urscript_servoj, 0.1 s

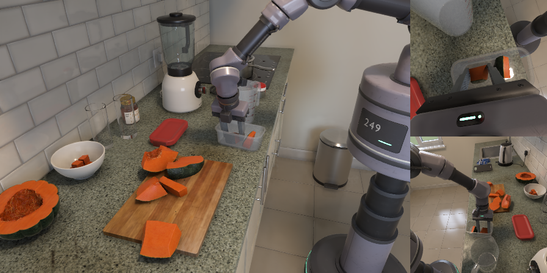R joints 26 68 70 -37 61 115, 475 -300 24, -26 -18 -95, -60 80 1, 49. Torso joints 299. Camera 961 468 547, -38 -78 -50, -89 45 -3
servoj([0.4575, 1.1933, 1.2195, -0.6458, 1.0725, 1.9999])
rq_move(142)
set_torso([0.299])

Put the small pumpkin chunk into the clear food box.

servoj([0.4572, 1.1932, 1.2235, -0.6446, 1.0622, 2.0055])
rq_move(108)
